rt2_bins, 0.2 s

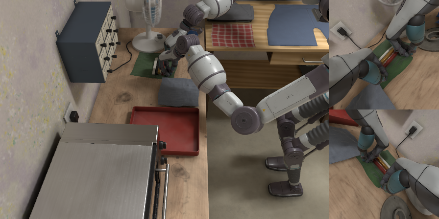R 762 -248 840, -1 -1 -100, 93 36 -1, 0, tips 21 57 151, 30 69 154, 6 59 153. L 781 -118 841, -2 1 -100, -92 38 2, 0, tips 20 -53 153, 29 -65 155, 6 -60 153. Base. Camera 677 1075 1855, 8 -67 -74, -100 -7 -4

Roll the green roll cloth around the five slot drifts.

0 128 128 127 128 128 128 255 128 128 128 128 128 128 128 128 128 128 128 128 128 128 128 255 128 128 128 128 128 128 128 128 128 128 128 128
